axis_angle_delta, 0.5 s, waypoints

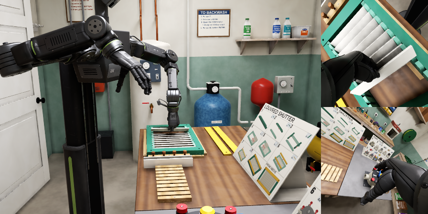R 400 -440 413, 0 0 -100, 100 0 0, 81, tips 13 -10 103, 18 89 104, 3 90 105, -11 90 102, -24 88 86. L 285 295 73, -27 61 -75, -31 68 66, 0, tips 12 -34 104, 20 -45 105, 5 -46 105, -8 -35 47, -18 -35 42. Base. Camera 747 -1185 539, -32 92 -21, 94 33 -2

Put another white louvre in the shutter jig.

right position: 0.0 0.0 0.0
left position: 0.1 1.2 -0.8; rotation: -0.80 0.33 0.50 0.9; thumb: 0.7 -3.9 -2.6; index: -0.6 2.1 -1.2; middle: -0.1 1.9 -1.2; ring: 0.0 0.0 0.0; little: 0.0 0.0 0.0
base: 0.0 0.0 0.0
